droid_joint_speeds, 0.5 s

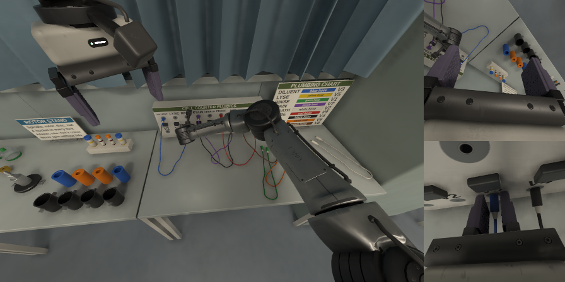R joints 94 30 -122 73 43 -61 -75, 734 -321 66, 64 -45 -62, -58 -82 0, 20. L joints 137 -1 -106 64 139 -98 62, 471 -76 477, 0 0 -100, 0 100 0, 94. Torso joints 258. Base. Camera 220 -51 606, 51 -44 -74, -65 -76 0

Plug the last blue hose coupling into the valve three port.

[-0.02, 0.00, -0.05, 0.10, -0.28, -0.11, 0.24, 0.78, 0.00, 0.00, 0.00, 0.00, 0.00, 0.00, 0.00, 0.00, 0.000, 0.000, 0.000, 0.000]
